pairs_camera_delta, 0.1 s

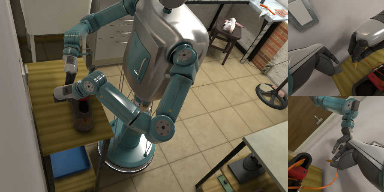R -322 -33 995, -24 91 34, 22 40 -89, 0, tips 15 37 124, 16 54 126, 6 45 63. L -324 16 950, -25 38 89, 96 -2 28, 6, tips 15 -32 124, 15 -62 126, 7 -43 74. Base. Camera 1010, 23 -65 -73

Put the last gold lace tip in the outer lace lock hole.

R: position x=+5 y=-4 z=+6 rotation rx=+4.2 ry=-8.3 rz=+1.8 thumb thumb_x=+1 thumb_y=+11 thumb_z=-4 index index_x=+2 index_y=-12 index_z=-4 middle middle_x=+0 middle_y=+0 middle_z=+0 | L: position x=+0 y=+3 z=+5 rotation rx=-3.3 ry=-0.1 rz=+7.3 grip=+1 thumb thumb_x=+0 thumb_y=-1 thumb_z=+0 index index_x=+0 index_y=+1 index_z=+0 middle middle_x=+0 middle_y=+0 middle_z=-1 | base forward=+0 left=+0 turn_left=+0.0
